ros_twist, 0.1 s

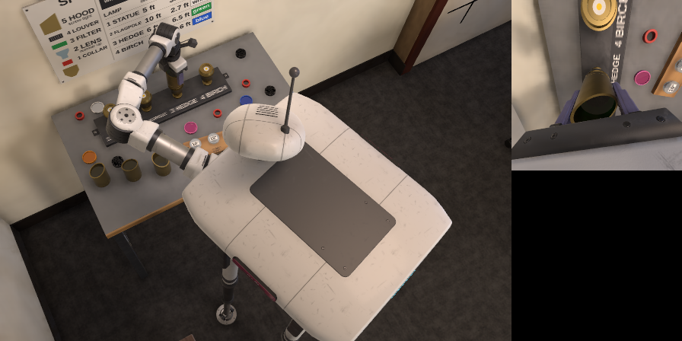R 739 -185 140, -1 0 -100, -100 4 1, 57. Base. Camera -163 439 1719, 25 -32 -91, -72 -69 5

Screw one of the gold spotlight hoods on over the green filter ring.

twist: {linear: {x: 0.002, y: -0.001, z: -0.019}, angular: {x: 0.00, y: 0.00, z: 0.00}}
gripper: {position: 0.047}
cmd_vel: {linear: {x: 0.000, y: 0.000}, angular: {z: 0.00}}
